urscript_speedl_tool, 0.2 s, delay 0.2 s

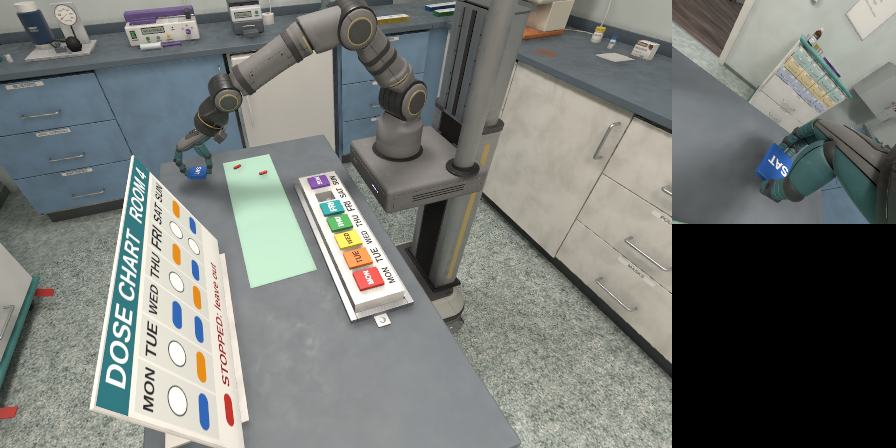R -359 495 758, -2 100 0, -100 -2 -5, 41, tips 13 12 104, 18 65 105, 3 66 105. Base. Camera 536, -2 67 74, 100 2 0

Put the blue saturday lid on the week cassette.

speedl(in_tool([0.041, -0.062, -0.025, 0.01, 0.05, -0.69]), a=5)
rq_move(173)
set_thumb([0.000, 0.000, 0.000])
set_index([0.000, 0.000, 0.000])
set_middle([0.000, 0.000, 0.000])
set_base([0.000, 0.000, 0.00])
